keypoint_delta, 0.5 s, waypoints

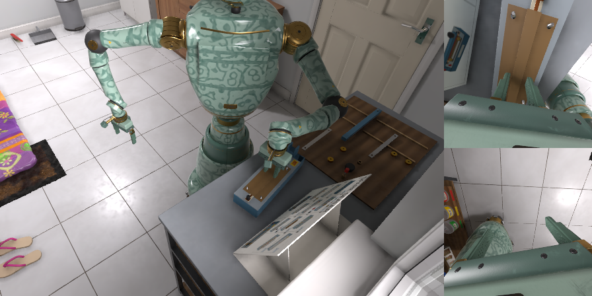R -457 1116 1097, 0 100 0, -82 0 57, 110. L 217 909 724, 0 100 0, -76 0 65, 33. Base. Camera 1798, 2 73 68, 100 -3 0

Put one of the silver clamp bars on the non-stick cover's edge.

R500500500 L500436500505500496496500504 B500500500
